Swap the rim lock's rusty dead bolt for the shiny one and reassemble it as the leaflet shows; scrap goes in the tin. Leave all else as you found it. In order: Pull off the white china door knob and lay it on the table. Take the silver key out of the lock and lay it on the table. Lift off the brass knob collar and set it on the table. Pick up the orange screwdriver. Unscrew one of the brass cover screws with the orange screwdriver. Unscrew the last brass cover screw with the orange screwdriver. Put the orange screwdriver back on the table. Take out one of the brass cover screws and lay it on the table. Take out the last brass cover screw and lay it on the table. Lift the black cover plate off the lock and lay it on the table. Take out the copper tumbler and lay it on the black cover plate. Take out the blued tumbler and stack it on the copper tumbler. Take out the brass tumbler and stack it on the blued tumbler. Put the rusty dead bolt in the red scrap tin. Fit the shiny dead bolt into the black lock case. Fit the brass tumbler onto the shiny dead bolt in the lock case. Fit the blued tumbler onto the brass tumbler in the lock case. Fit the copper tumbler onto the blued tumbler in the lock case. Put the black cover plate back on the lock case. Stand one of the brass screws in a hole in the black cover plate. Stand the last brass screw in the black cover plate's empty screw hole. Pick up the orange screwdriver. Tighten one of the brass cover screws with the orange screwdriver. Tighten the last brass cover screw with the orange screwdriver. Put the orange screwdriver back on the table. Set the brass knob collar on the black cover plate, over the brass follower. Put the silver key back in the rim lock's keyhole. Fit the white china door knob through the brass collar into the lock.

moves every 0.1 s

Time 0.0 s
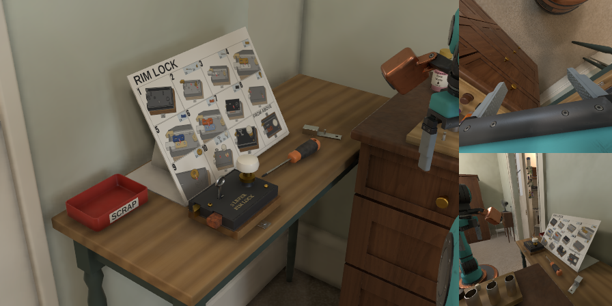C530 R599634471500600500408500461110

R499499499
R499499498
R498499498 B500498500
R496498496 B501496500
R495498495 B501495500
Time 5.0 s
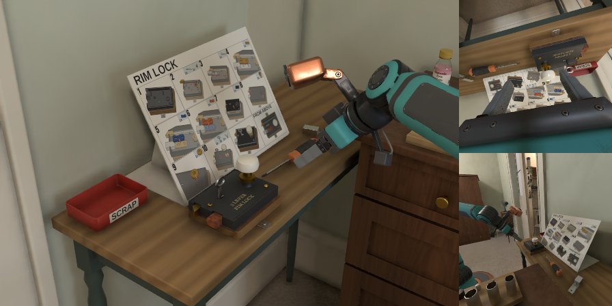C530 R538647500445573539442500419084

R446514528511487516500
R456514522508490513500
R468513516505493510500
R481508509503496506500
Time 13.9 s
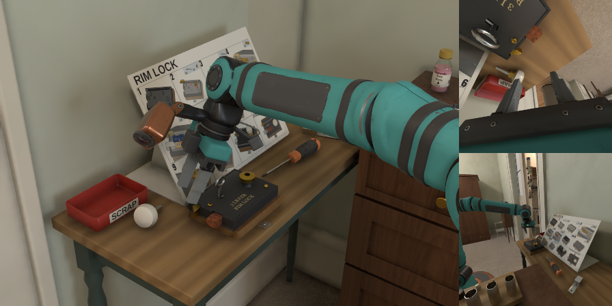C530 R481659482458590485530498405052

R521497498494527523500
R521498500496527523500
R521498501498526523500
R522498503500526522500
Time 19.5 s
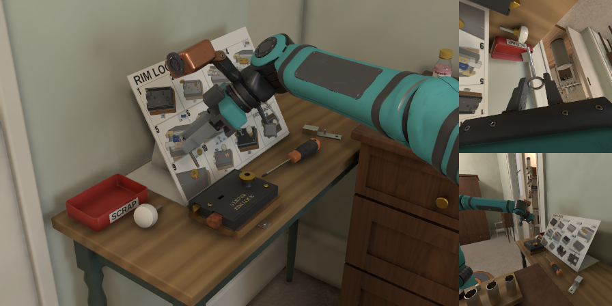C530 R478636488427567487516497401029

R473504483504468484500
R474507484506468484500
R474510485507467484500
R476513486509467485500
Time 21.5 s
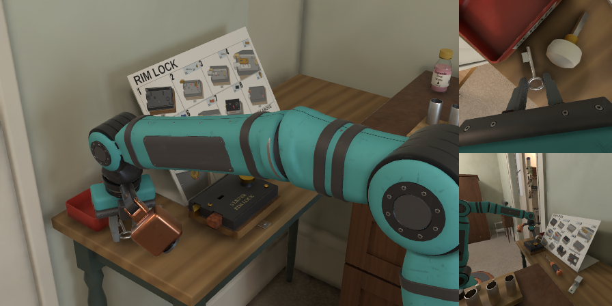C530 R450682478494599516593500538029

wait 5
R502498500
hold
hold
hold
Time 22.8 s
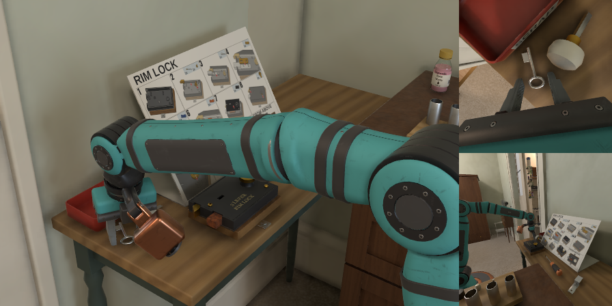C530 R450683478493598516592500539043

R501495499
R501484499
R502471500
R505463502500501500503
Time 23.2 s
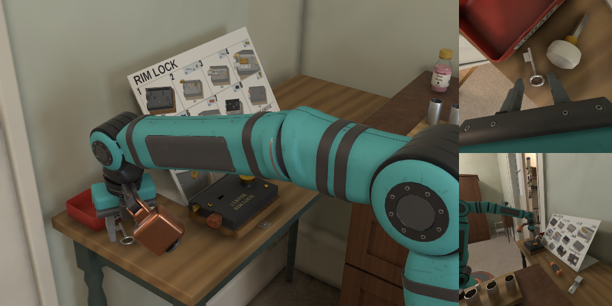C530 R450681478493598516592500539043

R512462505499502500500
R525464513498504499500
R539466520497507499500
R550469527497509499500
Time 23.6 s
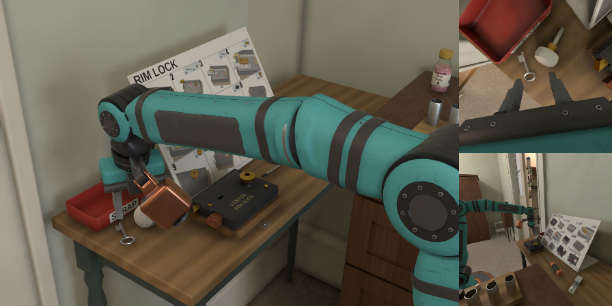C530 R455670481494599515593500536046

R557474530496511499500
R560479531495512499500
R561482532495513498500
R561485532495513498500
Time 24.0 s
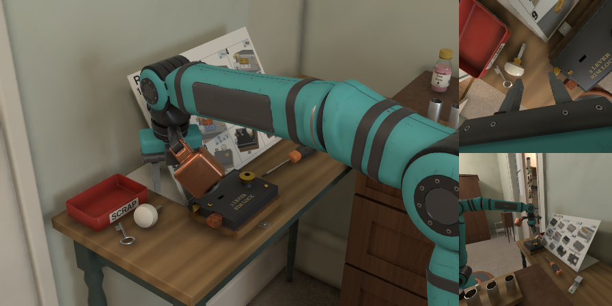C530 R472661491496599511597501525046

R562487533495513498500
R562491533495513499500
R562495533495512499500
R560501531496511500500
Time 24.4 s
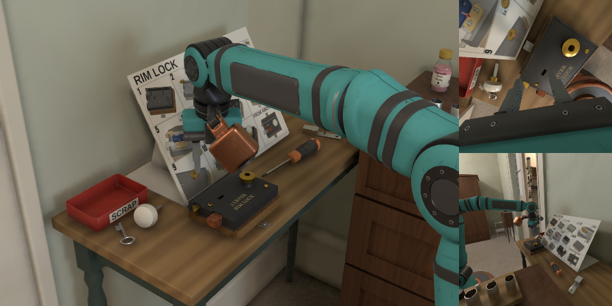C530 R494658503499600504600501508046

R555507528496510499500
R541514521497508500500
R527517514
R514513507
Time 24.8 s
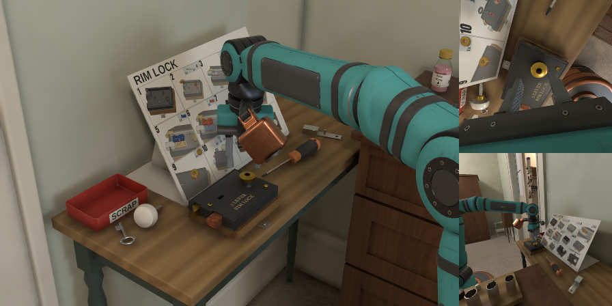C530 R509662511499600500600501499046

R507507503500501499500
R502502500
hold
hold
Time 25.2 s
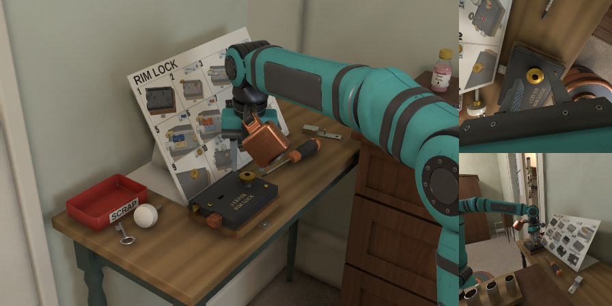C530 R511664512500600500600500498046

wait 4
R500499498
hold
hold
hold
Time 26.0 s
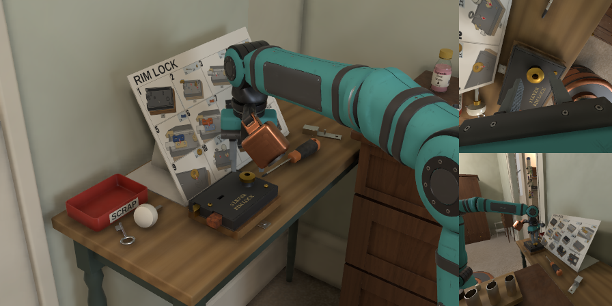C530 R510664512500600500600500498046

hold
R500504500
R500510499
R500514499
R501514499
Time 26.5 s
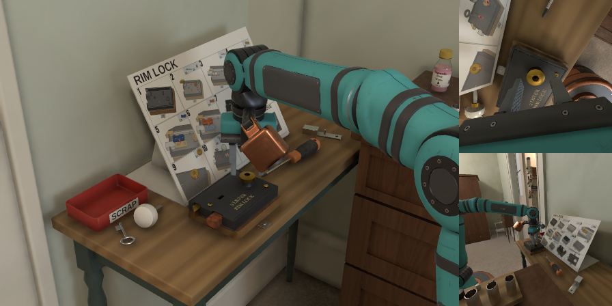C530 R510666512500600500600500498046

R501509500
hold
hold
R500499499
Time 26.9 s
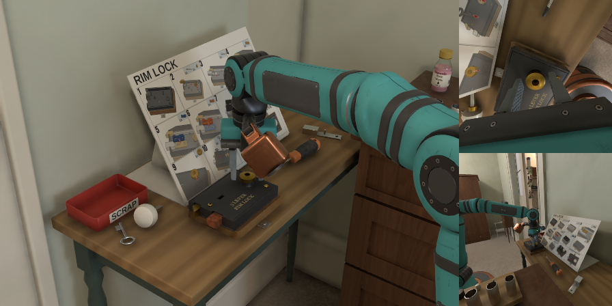C530 R510669512500600500600500498046

R500499499500500500460
R500499499500500500460
R501499499500500500467
hold
R501493499
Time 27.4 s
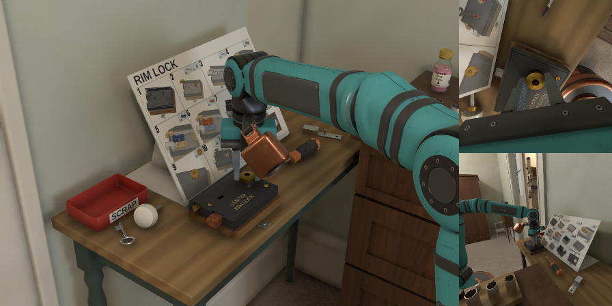C530 R510669512500600500600500498032

R501484499
R506478503
R515480510
R527490521
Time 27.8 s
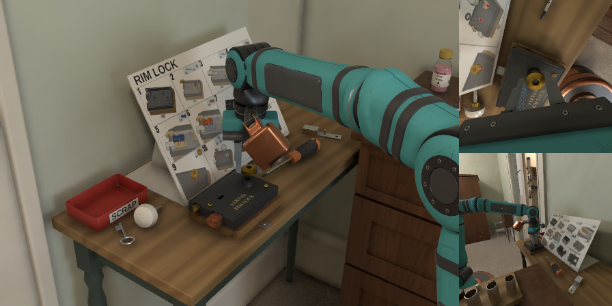C530 R512664513500600500600500498032

R540504531
R549516538
R553525540
R551532539
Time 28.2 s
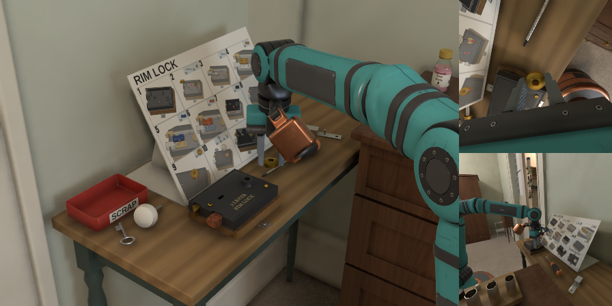C530 R526668524500600499600500498032

R546537535
R537538528
R524535518
R513526508
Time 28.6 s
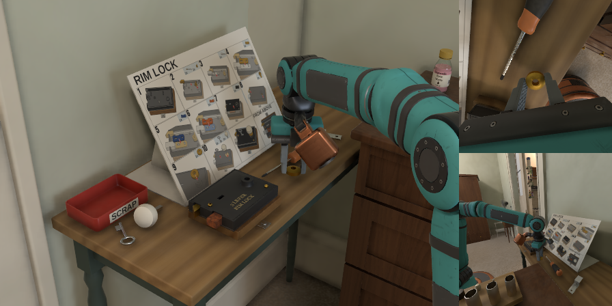C530 R539680535500600500600500498032

R505515502
hold
hold
hold
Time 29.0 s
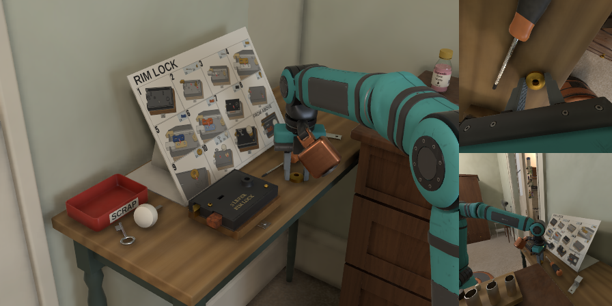C530 R540684536500600500600500498032

R499499499500500500514
hold
hold
R500499499
R500497499
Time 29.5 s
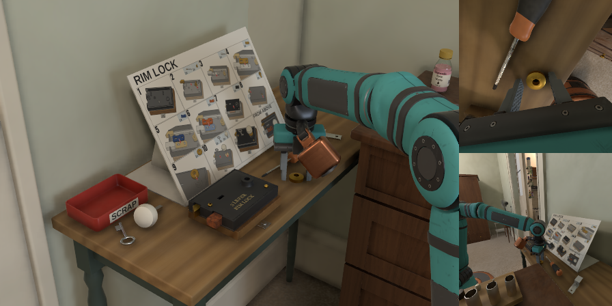C530 R540684536500600500600500498046

R500485499
R500472500500502500500
R501466502500510500500
R502469504500521500500
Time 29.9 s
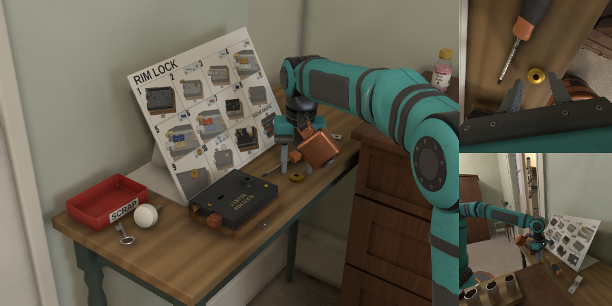C530 R540678536500600500600500495046

R504478508500532500500
R505485511500541500500
R505490513500545500500
R505493513500547500500
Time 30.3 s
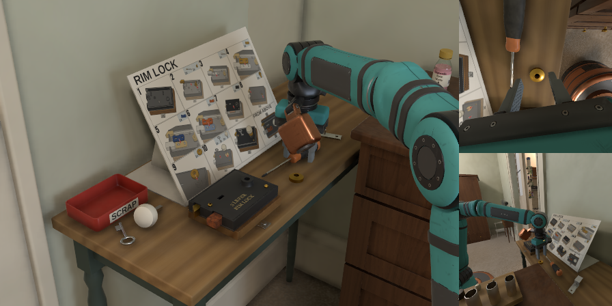C530 R541672539500600499590500456046

R505494513501548500500
R505495512501548500500
R505496512501548500500
R504496512500548500500
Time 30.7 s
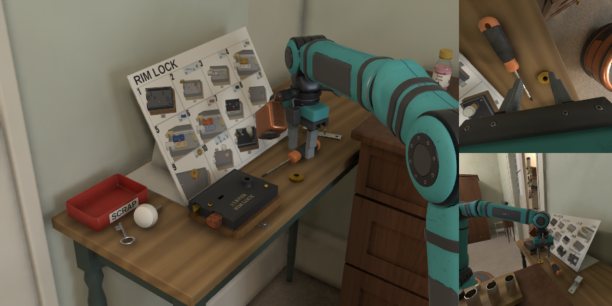C530 R543671544500600500554500416046

R504497511500548500500
R504497511500547500500
R504497511501547500500
R504497511501547500500
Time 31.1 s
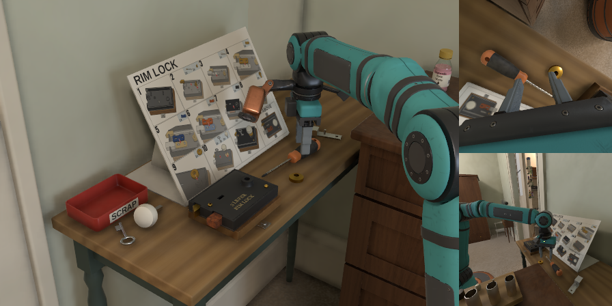C530 R544670548500600499503499400046

R504498510501548500500
R504497510500548500500
R504497511500548500500
R504498511500548500500
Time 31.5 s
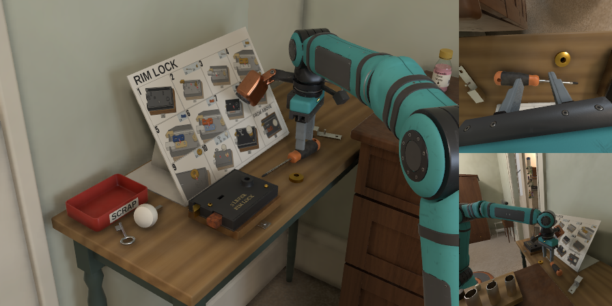C530 R545669551500600499450499413046

R504499511501548500500
R504498511501548500500
R505498510501547500500
R505498511500547500500
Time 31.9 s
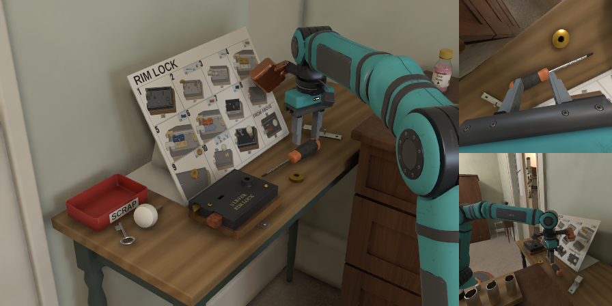C530 R547669555499600500413499451046

R505499511500548500500
R505499512500548499500
R505500512500548499500
R505500513500548499500
